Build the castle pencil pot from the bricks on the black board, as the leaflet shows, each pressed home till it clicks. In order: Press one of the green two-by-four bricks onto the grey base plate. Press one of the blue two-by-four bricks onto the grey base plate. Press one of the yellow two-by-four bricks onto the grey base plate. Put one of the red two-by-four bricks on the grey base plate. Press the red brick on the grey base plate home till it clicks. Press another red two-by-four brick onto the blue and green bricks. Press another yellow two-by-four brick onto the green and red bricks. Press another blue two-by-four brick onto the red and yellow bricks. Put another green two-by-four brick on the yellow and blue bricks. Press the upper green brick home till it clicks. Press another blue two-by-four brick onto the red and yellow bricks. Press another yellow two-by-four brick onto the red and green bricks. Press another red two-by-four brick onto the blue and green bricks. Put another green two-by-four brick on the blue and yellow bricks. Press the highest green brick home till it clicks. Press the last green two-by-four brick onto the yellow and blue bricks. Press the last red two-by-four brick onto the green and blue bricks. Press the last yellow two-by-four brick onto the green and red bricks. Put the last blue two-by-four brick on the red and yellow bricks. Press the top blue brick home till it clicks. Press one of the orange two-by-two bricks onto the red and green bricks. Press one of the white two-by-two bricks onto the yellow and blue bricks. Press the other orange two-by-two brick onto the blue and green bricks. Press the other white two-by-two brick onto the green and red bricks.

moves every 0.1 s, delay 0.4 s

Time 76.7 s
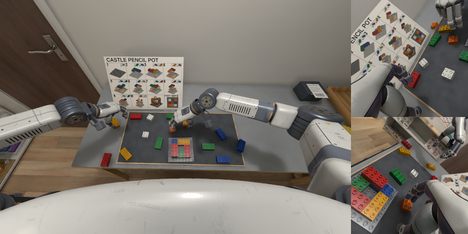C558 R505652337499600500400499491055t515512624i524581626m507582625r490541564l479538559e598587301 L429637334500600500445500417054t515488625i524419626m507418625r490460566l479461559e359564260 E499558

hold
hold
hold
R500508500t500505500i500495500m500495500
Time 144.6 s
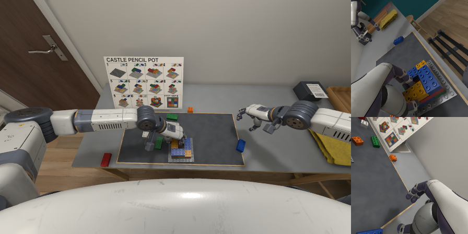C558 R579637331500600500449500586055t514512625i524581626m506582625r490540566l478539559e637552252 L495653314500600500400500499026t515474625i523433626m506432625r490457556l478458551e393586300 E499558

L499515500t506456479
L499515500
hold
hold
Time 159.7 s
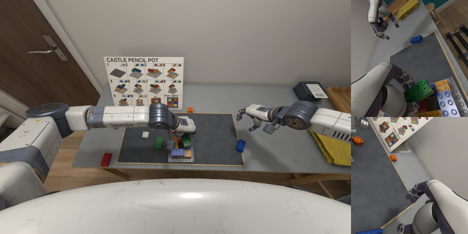C558 R579637331500600500449500586055t514512625i524581626m506582625r490540566l478539559e637552252 L509644315499600500402499480026t515476624i524435625m506435625r490458556l478458551e404587306 E499558

L500503500
hold
hold
hold
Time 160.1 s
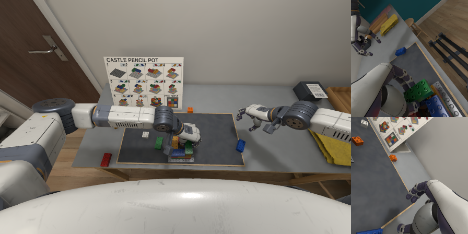C558 R579637331500600500449500586055t514512625i524581626m506582625r490540566l478539559e637552252 L512646309499600501400499501026t515476624i524435625m506435625r490458556l478458551e407586308 E499558

L501502499499500499500
L502506498498501499500
L502510499
L501511500
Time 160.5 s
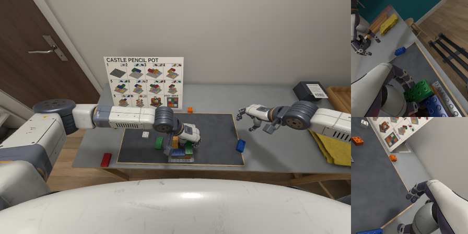C558 R579637331500600500449500586055t514512625i524581626m506582625r490540566l478539559e637552252 L512647309500600500400500500026t515476624i524435625m506435625r490458556l478458551e407586308 E499558

L499510501
L497508502
L497506502
L498505502
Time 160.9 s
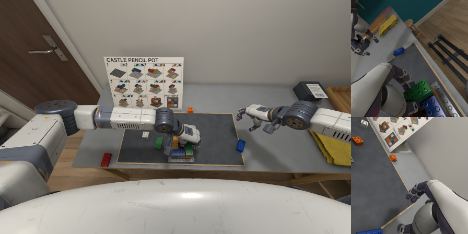C558 R579637331500600500449500586055t514512625i524581626m506582625r490540566l478539559e637552252 L513649308500600498400500501026t515476624i524435625m506435625r490458556l478458551e408587307 E499558

L500504500
L500504500
L500503500
Lt502477493i498512496m500510497r500499500
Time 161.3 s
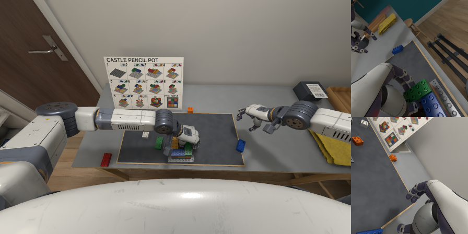C558 R579637331500600500449500586055t514512625i524581626m506582625r490540566l478539559e637552252 L512652309500600498400500501026t515476624i524435625m506435625r490458556l478458551e407588307 E499558

hold
hold
Lt501488497i499506498m500505498
L500501500t500499500i500500501m499500500r500501500
Lt500502500i500498500m500498500
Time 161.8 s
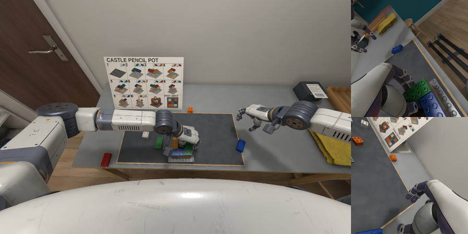C558 R579637331500600500449500586055t514512625i524581626m506582625r490540566l478539559e637552252 L512653309501600498400501501026t515476624i524435625m506435625r490457556l478458551e407589306 E499558

L500500500t500504500i500496500m500496500
Lt500505500i500492500m500492500r500501502l500501501
L500497500i500493500m500493500l501503503
L500491500t500501500r500501506l500501504
L501485500t500499500r500501504l500501503
L506486497501499500500l500499504
L511491495501499501500t500499500r500500502l501501504
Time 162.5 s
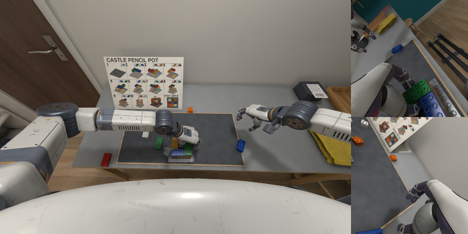C558 R579637330500600500449500586055t514512625i524581626m506582625r490540566l478539559e637552252 L512653309500600498400500501038t515481624i524428626m506428625r490459557l478459551e408589306 E499558

L517497492501499501500r500500502l501501504
L517501493r500500502e516505505
L512505494r500500502e511505502
L505508498r500500502e505504500
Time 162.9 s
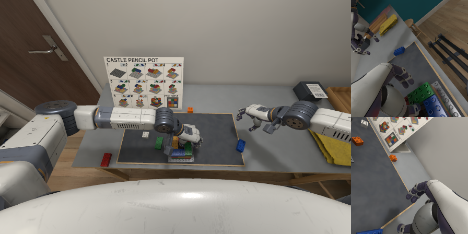C558 R579637331500600500449500586055t514512625i524581626m506582625r490540566l478539559e637552252 L513649309501600499400501501041t515481624i524425625m506426625r490460562l478460556e408587307 E499558

L500512499e501505497
L499514500
L499516500
L499517501
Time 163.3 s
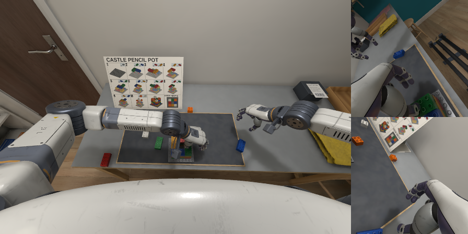C558 R579637331500600500449500586055t514512625i524581626m506582625r490540566l478539559e636552252 L518649306499600500400499500040t515481624i524425625m506426625r490460565l479461559e413589309 E499558

L499516500t500498501
L498517500500500499500
hold
L497516501t501496501
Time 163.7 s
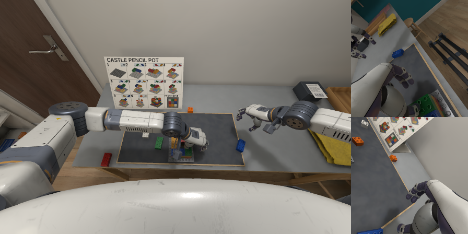C558 R579637331500600500449500586055t514512625i524581626m506582625r490540566l478539559e637552253 L519651307499600500400499500042t515482624i524425625m506426625r490460566l479461559e414590309 E499558

L497510501t501495501
L497504501
L497498501t501495501
L499494500
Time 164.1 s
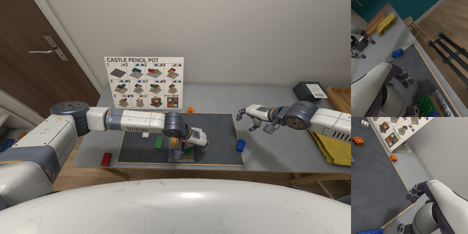C558 R579637331500600500449500586055t514512625i524581626m506582625r490540566l478539559e637552253 L519651307498600500400498500042t514483624i524425625m506426625r490460566l479461559e415590309 E499558

L500493500
Lt500501500
Lt499503499
hold
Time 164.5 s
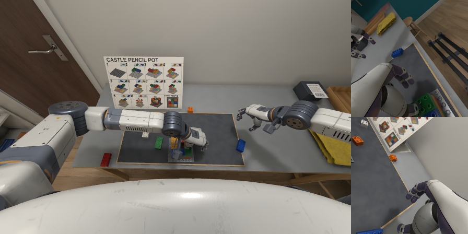C558 R579637330500600500449500586055t514512625i524581626m506582625r490540566l478539559e637551252 L518650306498600500400498500038t515479625i524425625m506426625r490460566l479461559e414590308 E499558

hold
Lt500501500
hold
L496496501500501500500t500507500i499493500m501493500
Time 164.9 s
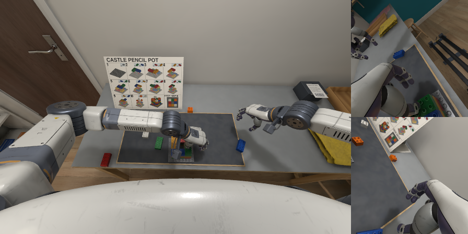C558 R579637331500600500449500586055t514512625i524581626m506582625r490540566l478539559e637551252 L519649306500600500400500500039t515479625i524425625m506426625r490460566l479461559e413589309 E499558

L490490503t500507500
L477486507500503500500m500495500
L461487511500504500500
L448492514500506500500
L442498516500506500500
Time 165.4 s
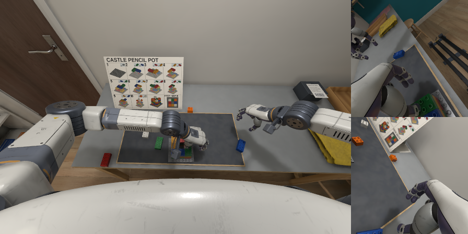C558 R579637331500600500449500586055t514512625i524581626m506582625r490540566l478539559e637552252 L518648306500600500400500501047t515484624i524422625m506422625r490460566l479461559e413589308 E499558

L442505516499506500500
L444511516499506500500e462482479
L448518515499506500500
L456524513500505501500
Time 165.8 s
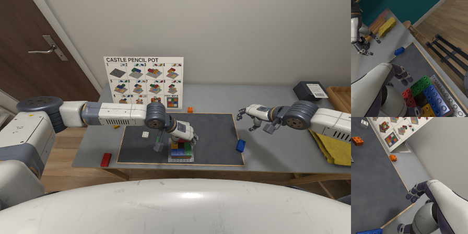C558 R579637331500600500449500586055t514512625i524581626m506582625r490540566l478539559e637552252 L502644311500600500400500506053t515487624i523419625m506419625r490460566l479461560e401582307 E499558

L468527509500504501500
L482526504
L492518502
L498510500
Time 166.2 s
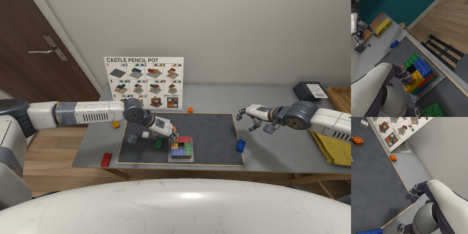C558 R579637331500600500449500586055t514512625i524581626m506582625r490540566l478539559e637552252 L482649317501600500401501514053t515487624i523419625m506419625r490460566l479461560e386576299 E499558

hold
hold
hold
L500507500t500493500i500505500m500505500
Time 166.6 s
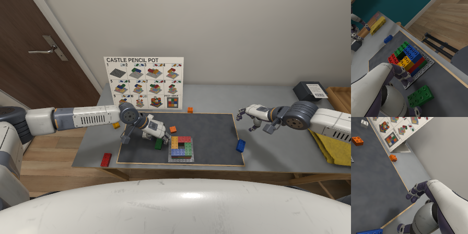C558 R579637330500600500449500586055t514512625i524581626m506582625r490540566l478539559e637552252 L475657318500600500401500517054t515487624i523419625m506419625r490460566l479461560e383578295 E499558

L500514500500501499500
L500518499i500505500m500505500
L500515500t500496500i500505500m500505500
L500511500t500496500i500505500m500505500
L500507500i500505500m500505500
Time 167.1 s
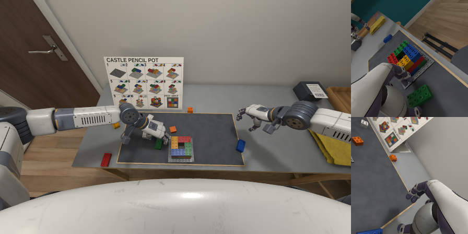C558 R579637331500600500449500586055t514512625i524581626m506582625r490540566l478539559e637552252 L475658318500600500401500517051t515486624i523420625m506420625r490460566l479461560e383579295 E499558

L501504500t500496500i500505500m500505500
Lt500496500i500505500m500505500
Lt500496500i500505500m500505500
Lt500501500i500505500m501500500
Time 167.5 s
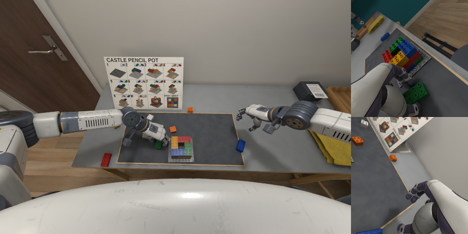C558 R579637331500600500449500586055t514512625i524581626m506582625r490540566l478539559e637552252 L475664318501600500402501517037t515479624i523427625m506427625r490460566l479461560e384582294 E499558

L499500500t501492498i500504499m500503499l500500499
L499499500t501483496i499507498m500507497r500500497l500500498
L499494500t502475493i499510497m499511496l501500497
L501485500t502477493r500500497
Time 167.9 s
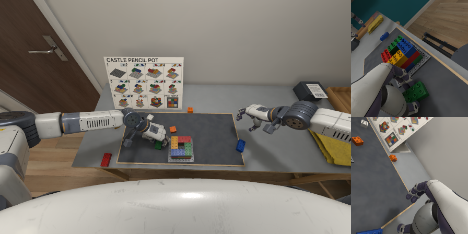C558 R579637331500600500449500586055t514512625i524581626m506582625r490540566l478539559e637552252 L475665318501600500402501517029t515476625i523432626m506432626r490460566l479461560e385583294 E499558

L504474498500499500500t502477493i499512496m499512496r500500497l501499497e495485504
L509465495500497500500r500500497
L518462490500495500500r500500497l500500498
L528464484500493501500m500511496r500500497l500500498
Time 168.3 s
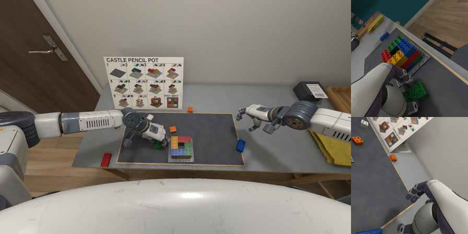C558 R579637330500600500449500586055t514512625i524581626m506582625r490540566l478539559e637552252 L475664318501600500402501517026t515475624i524433626m506433625r490460563l479461558e384582294 E499558

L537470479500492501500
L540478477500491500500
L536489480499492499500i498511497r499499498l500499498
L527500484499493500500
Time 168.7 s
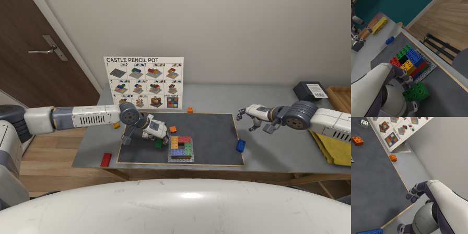C558 R579637330500600500449500586055t514512625i524581626m506582625r490540566l478539559e637552252 L478652317500600500401500514026t515475624i524434625m506433625r490460560l479460554e383576295 E499558

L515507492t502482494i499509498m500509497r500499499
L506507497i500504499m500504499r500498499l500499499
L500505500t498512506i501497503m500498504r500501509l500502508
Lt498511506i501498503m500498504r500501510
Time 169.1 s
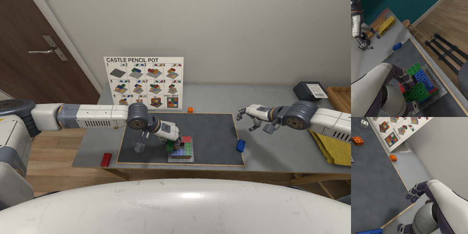C558 R579637331500600500449500586055t514512625i524581626m506582625r490540566l478539559e636552252 L492644309500600500400500503017t515469623i524437624m506437624r490460558l479460552e388578300 E499558

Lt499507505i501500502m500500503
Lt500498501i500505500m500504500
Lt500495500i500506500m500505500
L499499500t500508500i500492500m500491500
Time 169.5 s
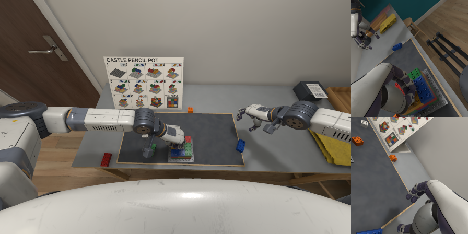C558 R579637331500600500449500586055t514512625i524581626m506582625r490540566l478539559e637552252 L496646306500600500400500500000t516456620i523443624m506445622r490459558l478460553e392581301 E499558

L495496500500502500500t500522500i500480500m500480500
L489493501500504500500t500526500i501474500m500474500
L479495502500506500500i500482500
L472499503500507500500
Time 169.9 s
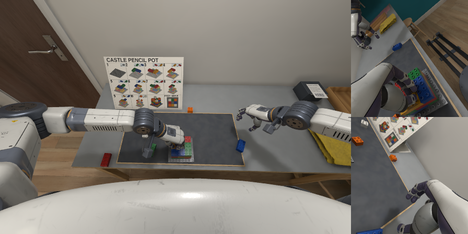C558 R579637331500600500449500586055t514512625i524581626m506582625r490540566l478539559e637552252 L496646306500600500400500500000t515461624i524446626m506446625r490460566l478461559e392581301 E499558

L468503503500507500500
L467506503500507500500
L468508503500507500500
L468511503500507500500
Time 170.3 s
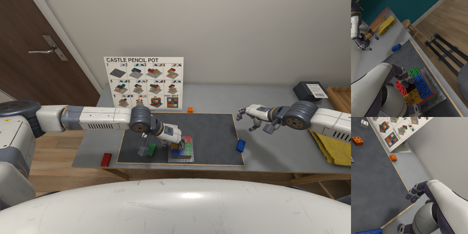C558 R579637331500600500449500586055t514512625i524581626m506582625r490540566l478539559e637552252 L492644307500600500400500504049t515485625i524421626m506421625r490460566l478461559e388578300 E499558

L469513503500507500500
L472516502499507500500
L476518502500507500500
L482518501500505500500
